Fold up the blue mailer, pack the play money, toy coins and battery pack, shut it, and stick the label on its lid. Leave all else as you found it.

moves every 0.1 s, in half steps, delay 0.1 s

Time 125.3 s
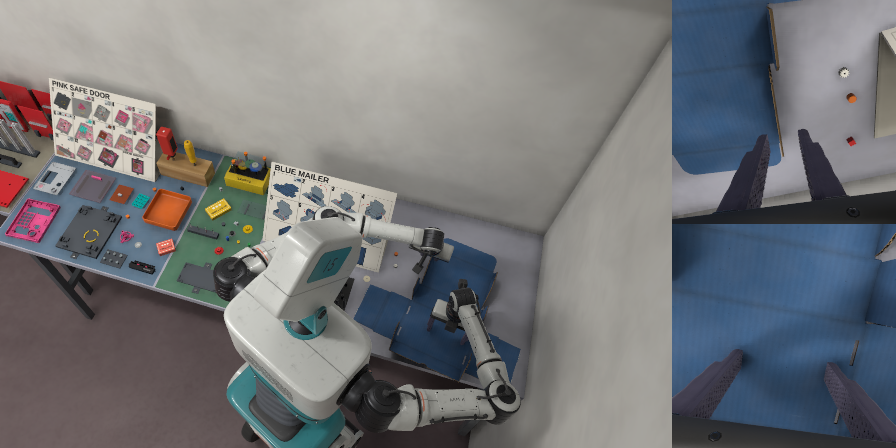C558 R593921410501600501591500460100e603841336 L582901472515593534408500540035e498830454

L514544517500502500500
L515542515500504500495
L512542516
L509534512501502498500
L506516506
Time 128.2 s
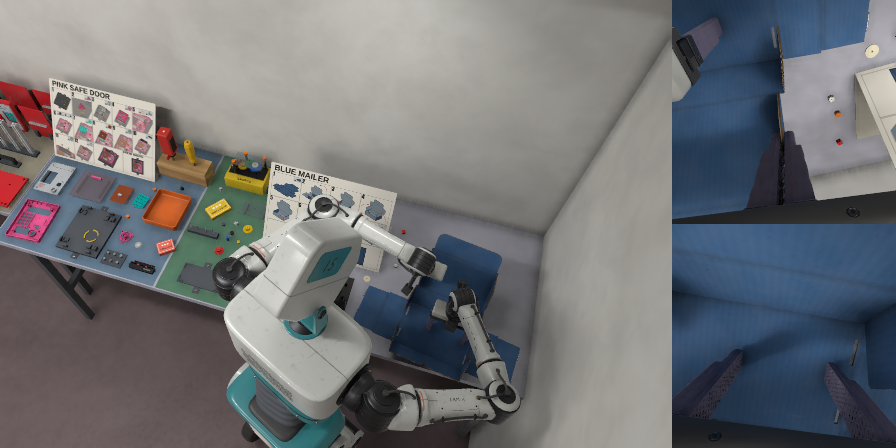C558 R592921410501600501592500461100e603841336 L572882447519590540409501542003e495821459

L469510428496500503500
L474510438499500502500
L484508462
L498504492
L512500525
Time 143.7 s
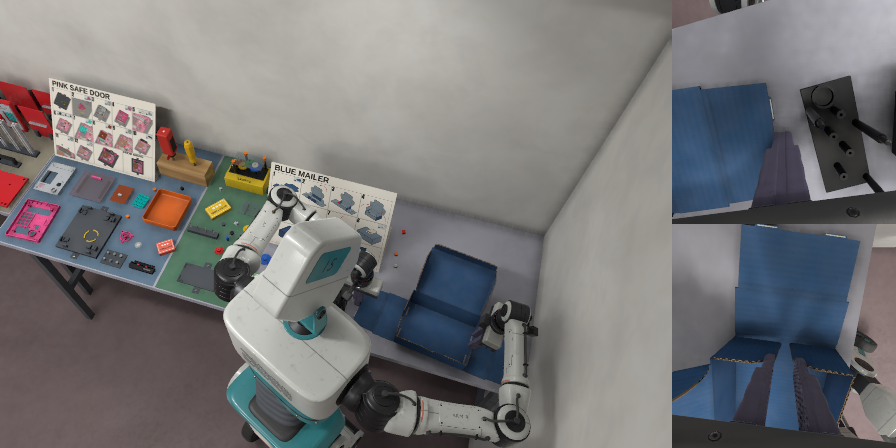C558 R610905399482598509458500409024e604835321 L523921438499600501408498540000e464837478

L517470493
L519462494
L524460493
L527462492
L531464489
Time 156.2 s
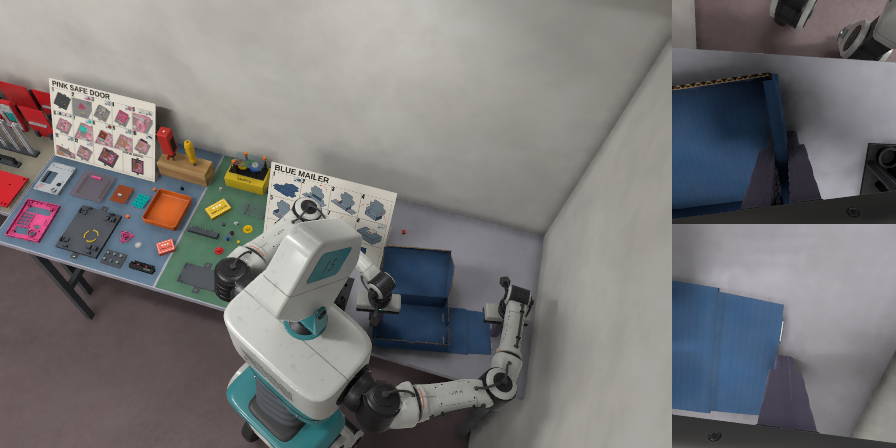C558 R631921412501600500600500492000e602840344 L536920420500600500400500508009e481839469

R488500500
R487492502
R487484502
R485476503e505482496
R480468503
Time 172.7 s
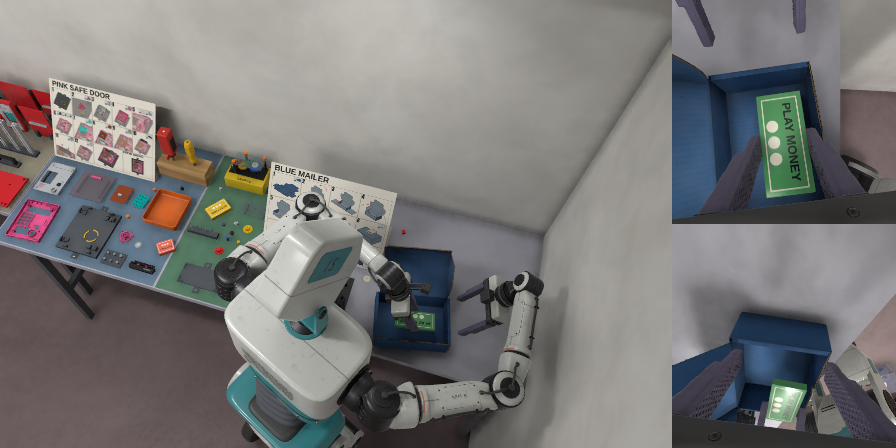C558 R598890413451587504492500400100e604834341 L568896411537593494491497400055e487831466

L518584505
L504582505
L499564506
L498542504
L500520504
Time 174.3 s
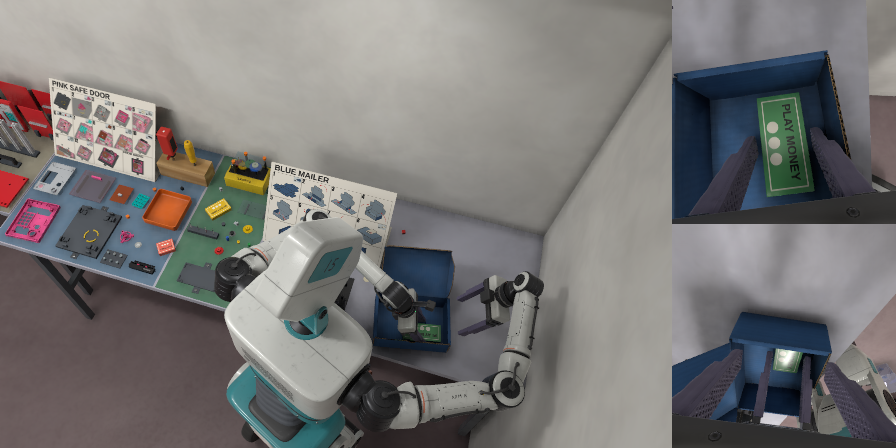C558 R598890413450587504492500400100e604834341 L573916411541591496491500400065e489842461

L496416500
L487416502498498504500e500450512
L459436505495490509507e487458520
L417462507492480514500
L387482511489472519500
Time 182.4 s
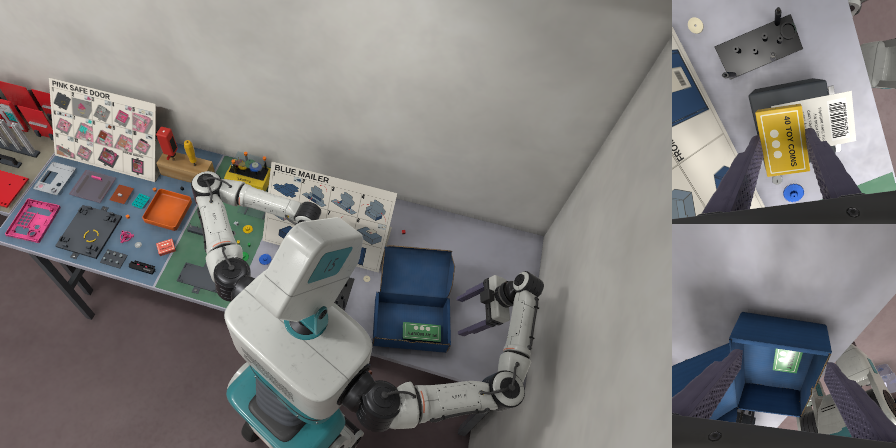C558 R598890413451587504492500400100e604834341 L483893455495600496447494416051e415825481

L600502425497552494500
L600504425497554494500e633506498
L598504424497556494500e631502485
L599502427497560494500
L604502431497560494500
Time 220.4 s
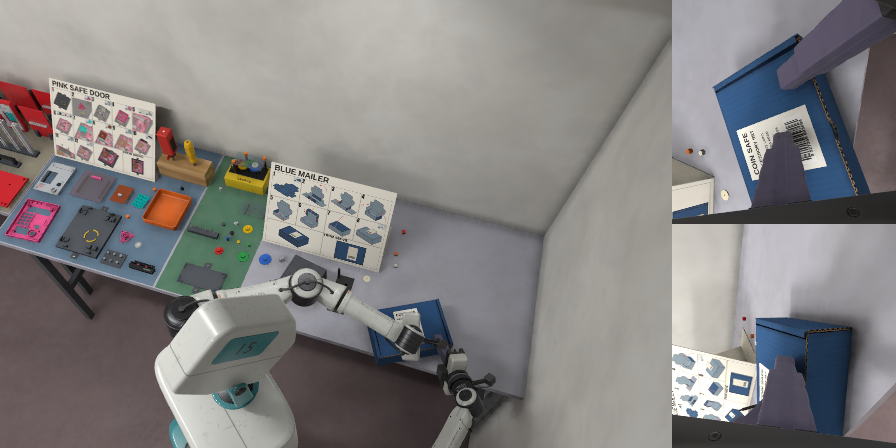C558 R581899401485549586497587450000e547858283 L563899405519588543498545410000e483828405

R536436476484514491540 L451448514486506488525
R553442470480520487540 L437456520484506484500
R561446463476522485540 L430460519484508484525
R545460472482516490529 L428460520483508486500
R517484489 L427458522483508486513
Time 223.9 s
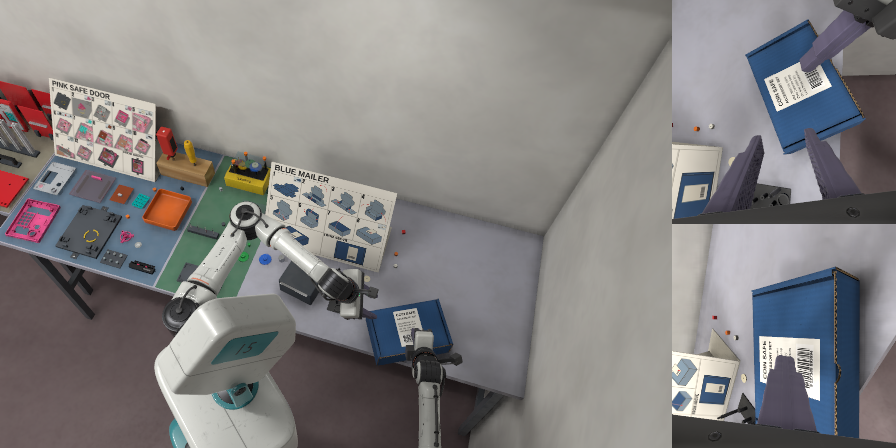C558 R564898404502571571498571429000e552845282 L532876414545588516494521402050e443818450

R498524499
R502502492
R505492482
R506494476
R505500478
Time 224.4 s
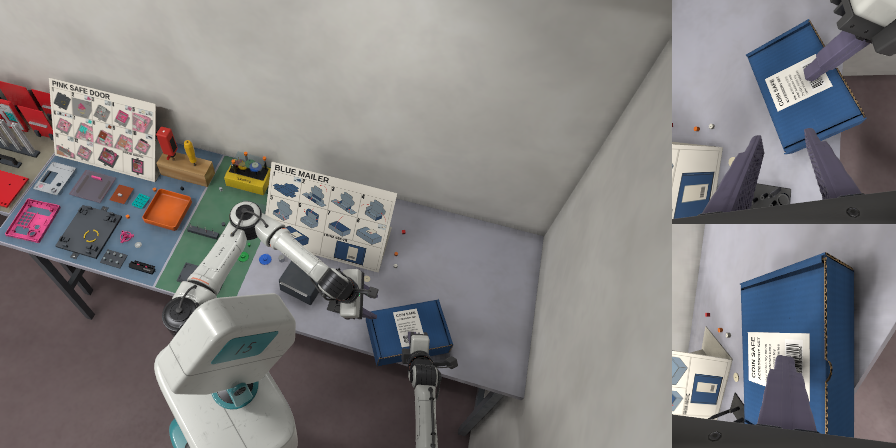C558 R563902402502571571498571429000e552847280 L532876414545588516494521402050e443818450

R502512488
R502518496
R500514500
R501514503
R505514512
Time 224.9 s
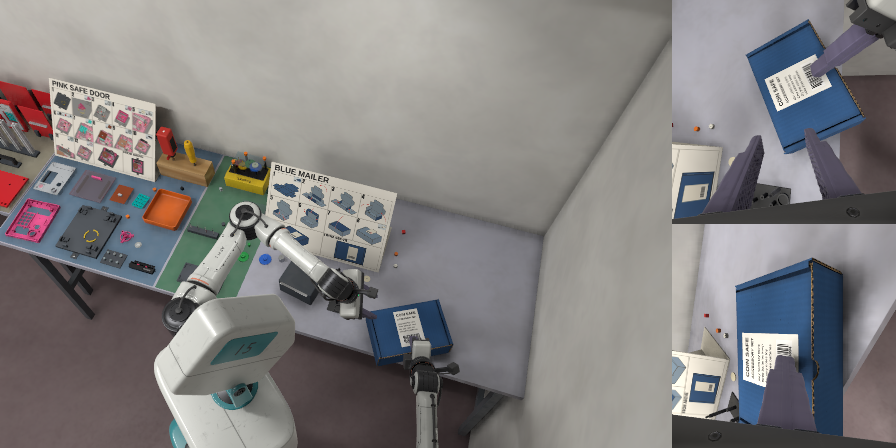C558 R563903399502570571498571430000e552847277 L532876414545588516494521402050e443818450

R510514524
R514514537
R516514545
R515512543
R513512534
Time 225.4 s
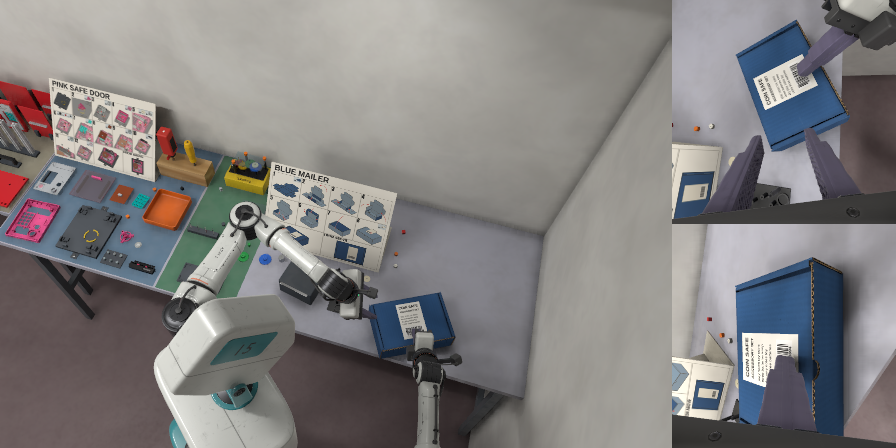C558 R566903407502570571498571430000e551848285 L532876414545588516494521402050e443818450

R509512521
hold
hold
hold
R505474496
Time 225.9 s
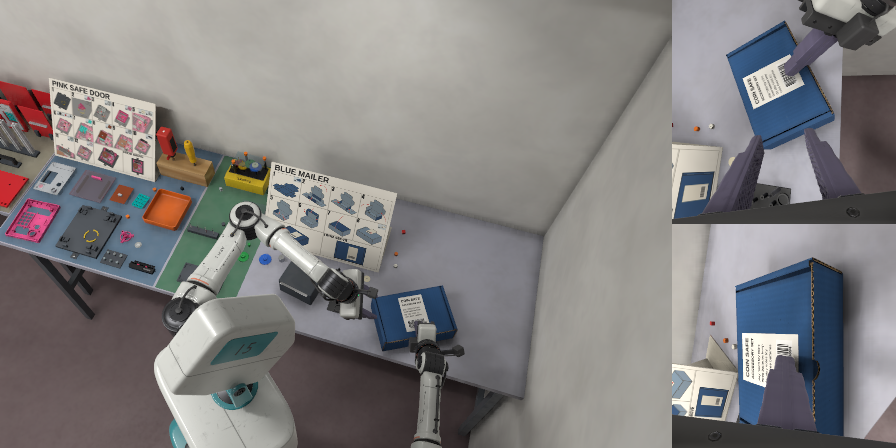C558 R568903412502570571498571430000e551848291 L532876414545588516494521402050e443818450

R510438490498500499515e514464487
R528424479503502499500
R544440465504502500533
R558452456507502499500
R564454453509502500540
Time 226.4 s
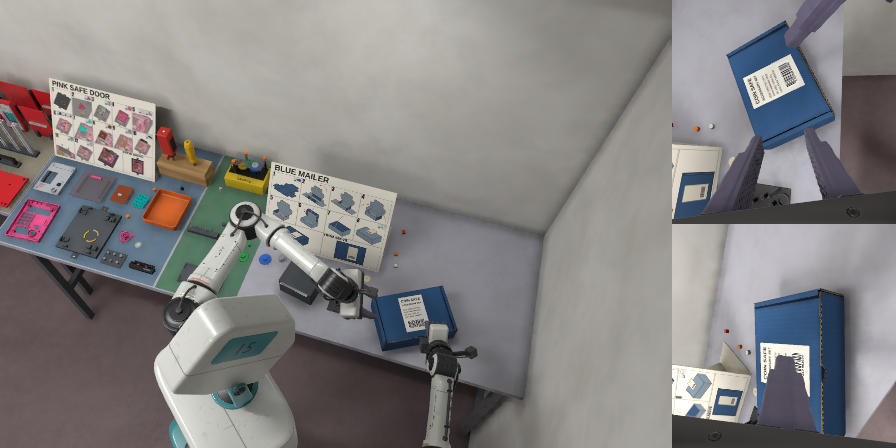C558 R576888405503569572497572431001e553842285 L532876414545588516494521402050e443818450

R567454452509504500538
R562458457507504499500
R538476473
R512492491502500501500
hold
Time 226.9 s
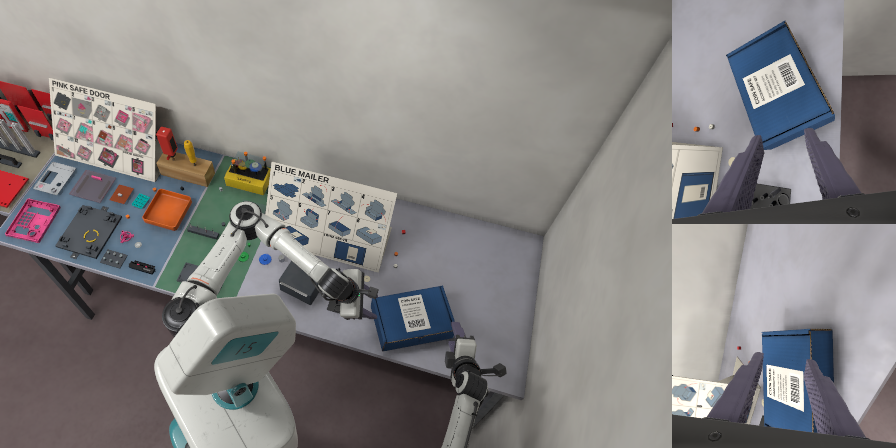C558 R589878395505564576496576436050e554840276 L532876414545588516494521402050e443818450

hold
hold
hold
hold
hold
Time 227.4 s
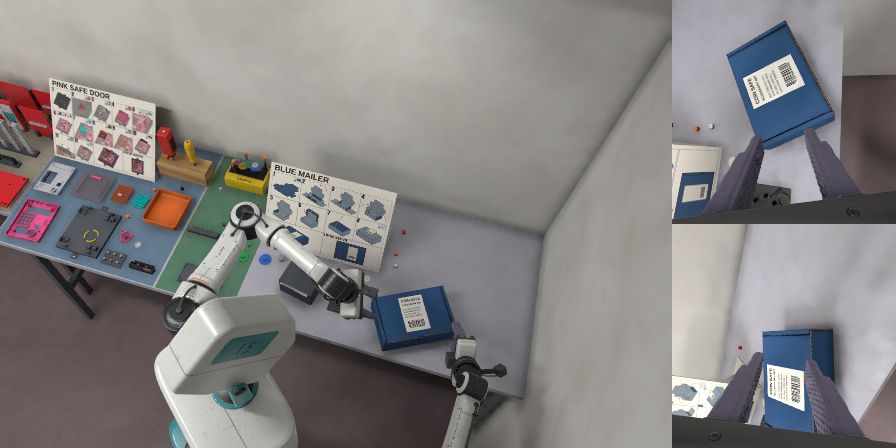C558 R589878395505564576496577436050e554840276 L532876414545588516494521402050e443818450

hold
hold
hold
hold
hold
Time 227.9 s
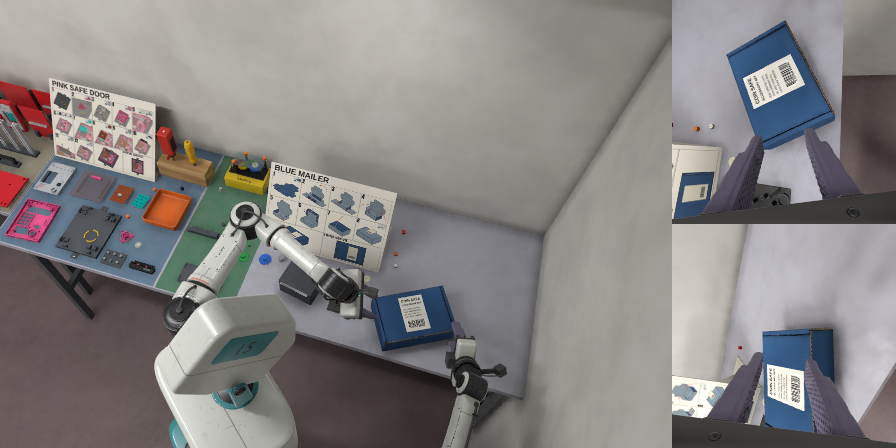C558 R589878395505564576496577436050e554840276 L532876414545588516494521402050e443818450

done
